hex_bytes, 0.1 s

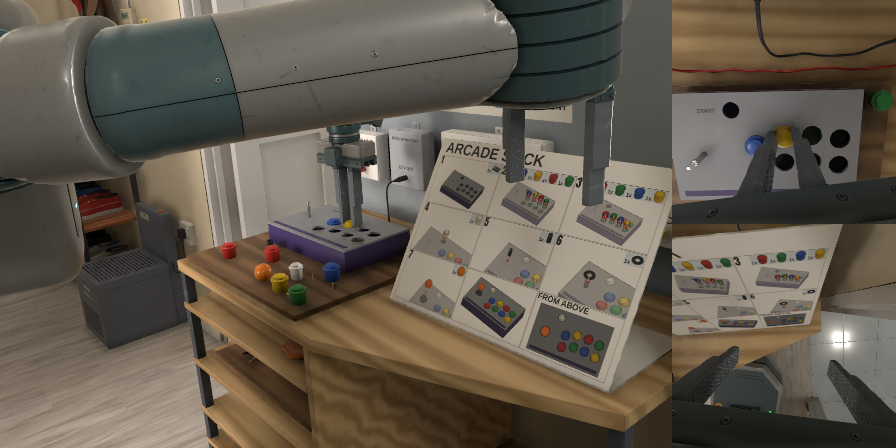R 250 225 794, 0 100 0, 41 0 -91, 128. L -2 418 1325, 0 100 0, 70 0 -72, 23. Base. Camera 496, -2 31 95, 100 8 0

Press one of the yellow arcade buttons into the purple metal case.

800800800800800800000800800800800800800FFF800800800
